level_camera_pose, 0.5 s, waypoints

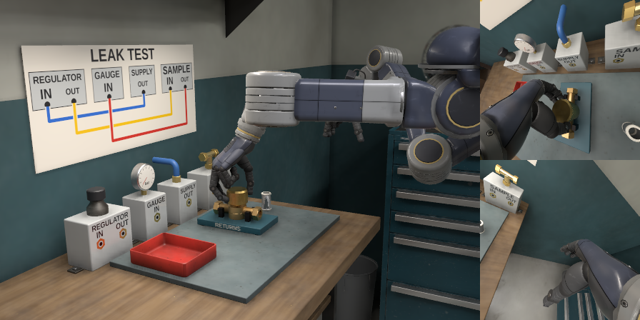R 283 242 1350, 0 100 0, -64 0 77, 96, tips 15 -12 123, 21 106 124, 4 106 125, -13 107 122, -28 104 102. L -16 336 1122, 21 98 4, 97 -21 14, 44, tips 14 -15 124, 24 -74 125, 5 -73 125, -10 -43 56, -22 -42 51. Base. Camera 427, 0 22 98, 100 2 0
R571561588500600500436500577096t500500500i500500500m500500500r500500500l500500500 L496584530521598504597479514044t500500500i500500500m500500500r500500500l500500500 B500500500

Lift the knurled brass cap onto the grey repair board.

L497584531509598519538479590029t506478496i499511498m500510498
